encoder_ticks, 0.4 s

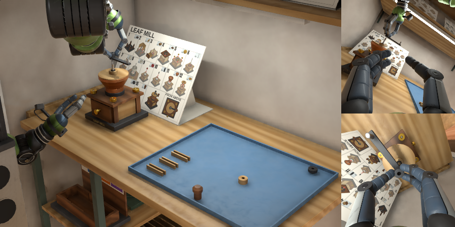R joints -52 58 48 -40 -99 -107, 559 269 260, -2 -3 -100, -85 52 0, 11, tips 0 -15 144, 12 12 146, -12 14 146. L joints -3 -40 97 152 -75 -55, 335 183 177, 92 12 36, -6 -89 45, 30, tips 0 24 145, 12 -23 146, -12 -23 146. Torso joints 713. Base. Camera -564 -1135 880, 64 64 -44, 70 -72 -3
1461,2708,2590,1589,922,834,11,0,-15,144,12,12,146,-12,14,146,2011,1591,3149,3783,1200,1425,30,0,24,145,12,-23,146,-12,-23,146,713,0,0,2048

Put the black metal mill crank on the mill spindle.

1461,2704,2579,1591,930,841,0,0,-3,140,12,4,143,-12,1,141,2011,1591,3149,3783,1200,1425,30,0,24,145,12,-23,146,-12,-23,146,713,0,0,2048
